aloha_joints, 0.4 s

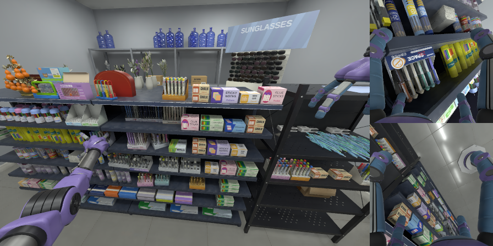R joints 1 131 71 -98 130 29, 433 -662 1404, 0 0 -100, 0 100 0, 195, tips 0 -110 179, 109 0 179, 0 109 179, -109 0 179. L joints 64 10 22 -35 -38 -1, 973 529 1022, 74 54 -41, -67 65 -36, 195, tips 0 110 179, 110 0 179, 0 -110 179, -110 0 179. Camera 111 -15 1562, 89 -15 -43, -16 -99 0
[1.123, 0.170, 0.383, -0.612, -0.670, -0.017, 1.00, 0.000, 0.110, 0.179, 0.110, 0.000, 0.179, 0.000, -0.110, 0.179, -0.110, 0.000, 0.179, 0.018, 2.281, 1.242, -1.708, 2.261, 0.501, 1.00, 0.000, -0.110, 0.179, 0.109, 0.000, 0.179, 0.000, 0.109, 0.179, -0.109, 0.000, 0.179]

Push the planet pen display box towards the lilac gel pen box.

[1.110, 0.162, 0.406, -0.630, -0.720, 0.035, 1.00, 0.000, 0.110, 0.179, 0.110, 0.000, 0.179, 0.000, -0.110, 0.179, -0.110, 0.000, 0.179, 0.018, 2.281, 1.242, -1.708, 2.261, 0.501, 1.00, 0.000, -0.110, 0.179, 0.109, 0.000, 0.179, 0.000, 0.109, 0.179, -0.109, 0.000, 0.179]
